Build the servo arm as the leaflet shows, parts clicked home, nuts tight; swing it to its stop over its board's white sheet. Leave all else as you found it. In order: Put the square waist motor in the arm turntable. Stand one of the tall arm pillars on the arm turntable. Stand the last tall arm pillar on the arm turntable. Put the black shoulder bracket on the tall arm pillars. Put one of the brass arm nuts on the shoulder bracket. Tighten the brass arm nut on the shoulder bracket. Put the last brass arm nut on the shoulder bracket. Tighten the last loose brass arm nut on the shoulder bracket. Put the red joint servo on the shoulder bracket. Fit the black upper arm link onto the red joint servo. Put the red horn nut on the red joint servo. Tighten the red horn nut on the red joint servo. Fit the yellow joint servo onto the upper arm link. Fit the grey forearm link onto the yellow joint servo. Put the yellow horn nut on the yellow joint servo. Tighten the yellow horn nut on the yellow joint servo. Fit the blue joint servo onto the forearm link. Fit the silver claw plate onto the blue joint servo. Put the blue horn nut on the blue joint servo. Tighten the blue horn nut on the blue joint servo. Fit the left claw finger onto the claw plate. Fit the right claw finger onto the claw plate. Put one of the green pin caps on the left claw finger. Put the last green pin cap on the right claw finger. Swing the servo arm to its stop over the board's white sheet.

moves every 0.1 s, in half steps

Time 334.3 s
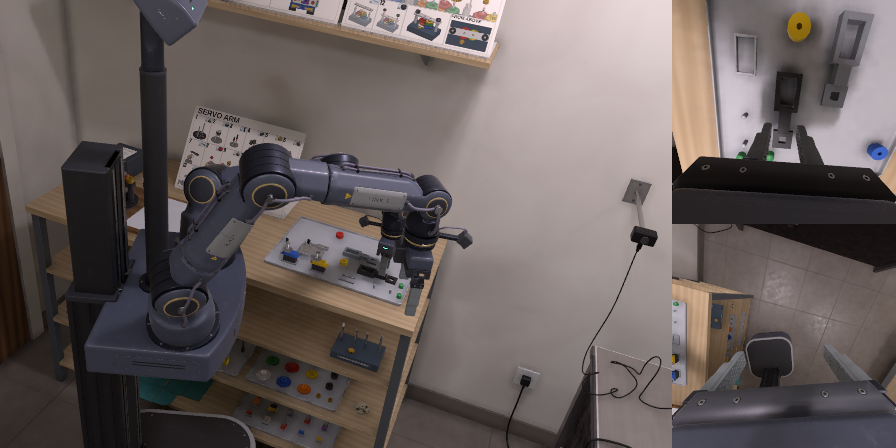C531 R561696510500600500500500400110e485626492 L571775641500600500533500595034e523674595

L498530499
L499526502
L499514502
L497506500
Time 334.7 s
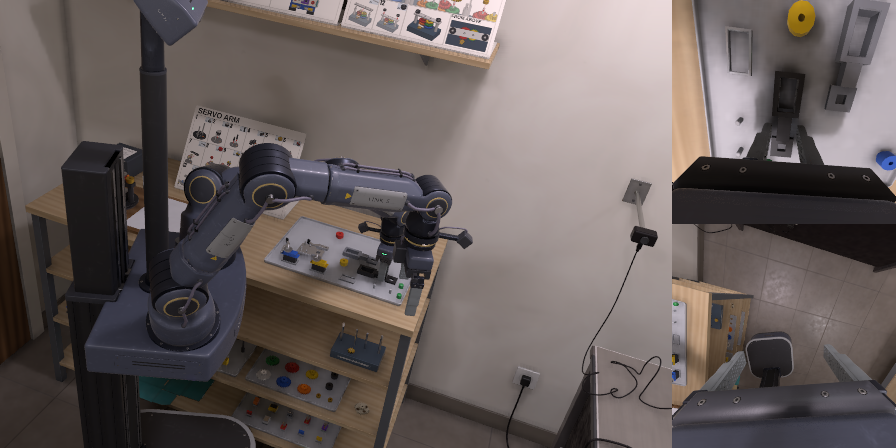C531 R561696510500600500500500400110e485626492 L571780641500600500533500595034e524677596

hold
hold
L498498499500500500474
hold
hold
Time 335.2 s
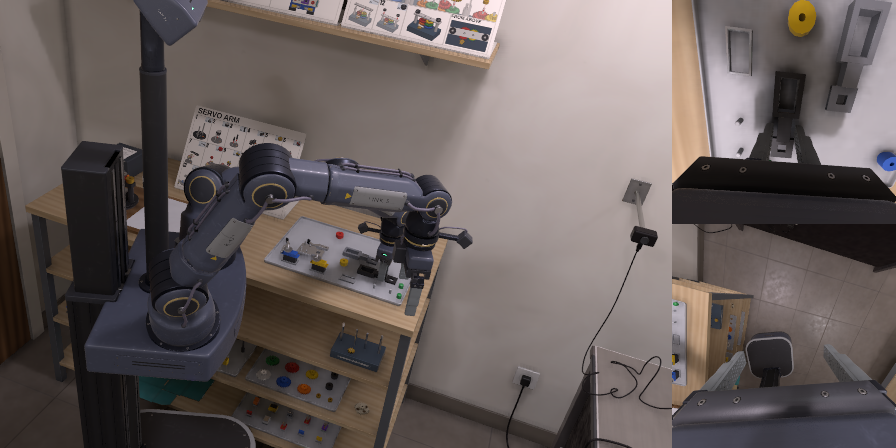C531 R561696510500600500500500400110e485626492 L571780641500600500533500595029e524677596

hold
hold
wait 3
L498486499
L497474500
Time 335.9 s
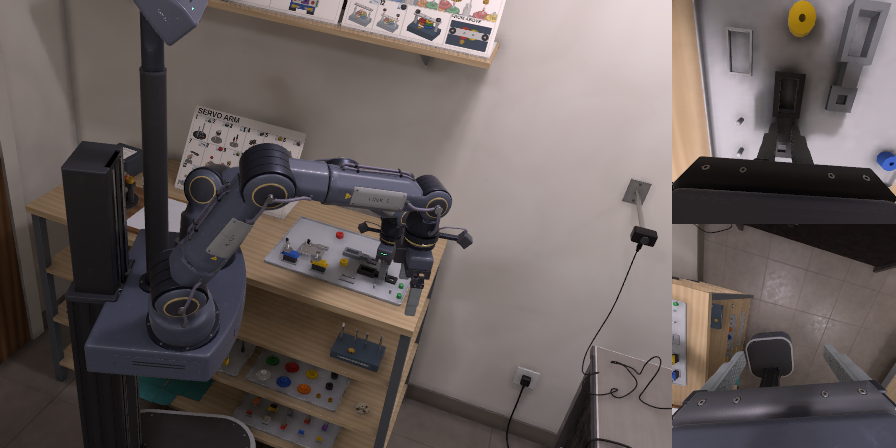C531 R561696510500600500500500400110e485626492 L571779641500600500533500595017e524677596

L488460506500502500500
L472454514500506500500
L445464526500512500500e486458502
L421476538500518500500e484454511
